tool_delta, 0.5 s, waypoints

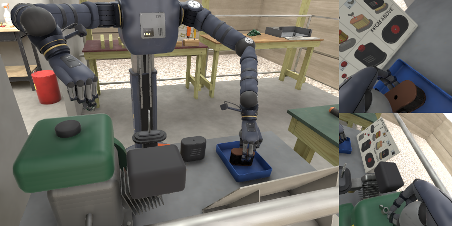R -210 266 518, 0 100 0, 86 0 -52, 0, tips 16 38 124, 17 52 125, 7 45 64, -10 43 57, -21 42 52. L 315 578 719, 1 100 0, 5 0 100, 49, tips 15 -14 125, 24 -78 125, 7 -78 125, -10 -43 57, -22 -41 52. Base. Camera 633, 1 48 88, 100 -2 0

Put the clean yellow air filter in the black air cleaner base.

R501500500t501505499i500496499m500500500r500500500l500500500 L500500477500500500509t500506500i500495500m500496500r500502508l500501506 B500500500
